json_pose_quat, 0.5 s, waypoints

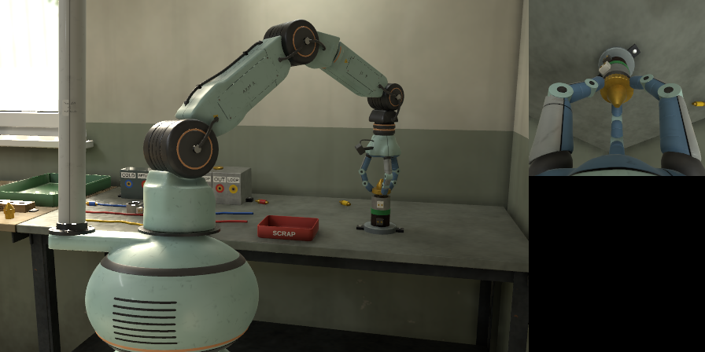R 442 -423 122, 0 1 -100, 97 25 1, 41, tips 0 -28 146, 25 14 146, -25 14 146. Base. Camera -1098 -354 422, 97 16 -17, 17 -99 0
{"arm": {"position": [0.442, -0.423, 0.122], "rotation": [0.001, -0.610, -0.792, -0.005], "gripper": 0.041, "thumb": [0.000, -0.028, 0.146], "index": [0.025, 0.014, 0.146], "middle": [-0.025, 0.014, 0.146]}, "base": [0.000, 0.000, 0.000]}

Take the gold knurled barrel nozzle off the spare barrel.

{"arm": {"position": [0.443, -0.424, 0.126], "rotation": [-0.001, -0.179, -0.984, -0.002], "gripper": 0.026, "thumb": [0.000, -0.002, 0.133], "index": [-0.007, -0.004, 0.126], "middle": [0.007, -0.004, 0.126]}}
